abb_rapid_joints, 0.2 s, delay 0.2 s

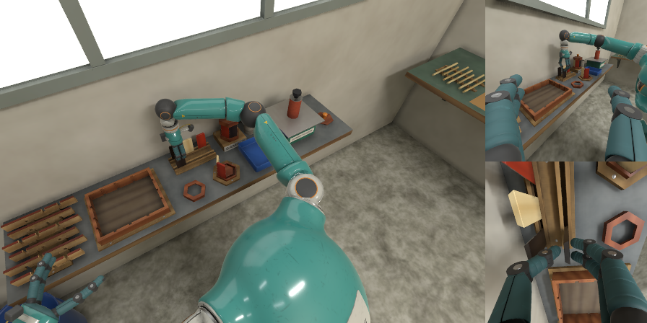R joints 127 56 -80 73 -78 94 67, 616 -158 100, 0 1 -100, -94 35 0, 14, tips 0 -17 145, 12 15 147, -12 15 147. L joints 34 57 50 109 -48 84 -129, 421 334 250, 34 -94 -7, -94 -34 -4, 126, tips 0 75 145, 12 -74 147, -12 -74 147. Torso joints 328. Base. Camera -31 224 937, 39 -48 -78, -78 -63 0
T_ROB_R: MoveAbsJ [127.2,55.6,-80.2,73.4,-77.8,94.4,66.7], vmax, fine, tool0;
T_ROB_R: g_MoveTo 14.5;
T_ROB_R: Set_thumb [0.0,-16.9,145.2];
T_ROB_R: Set_index [11.5,14.9,146.8];
T_ROB_R: Set_middle [-11.5,14.5,146.9];
T_ROB_L: MoveAbsJ [33.8,57.0,49.9,108.9,-48.4,84.3,-128.6], vmax, fine, tool0;
T_ROB_L: g_MoveTo 126.1;
T_ROB_L: Set_thumb [0.0,75.2,145.4];
T_ROB_L: Set_index [11.5,-74.1,146.5];
T_ROB_L: Set_middle [-11.5,-74.1,146.5];
Set_torso [327.7];
Set_base [0.0,0.0,0.0];

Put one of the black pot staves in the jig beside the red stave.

T_ROB_R: MoveAbsJ [126.6,55.7,-80.4,74.0,-78.2,93.6,67.2], vmax, fine, tool0;
T_ROB_R: g_MoveTo 0.0;
T_ROB_R: Set_thumb [0.0,-10.0,145.8];
T_ROB_R: Set_index [11.5,6.0,146.8];
T_ROB_R: Set_middle [-11.5,5.5,146.9];
Set_base [-0.1,-0.1,0.0];
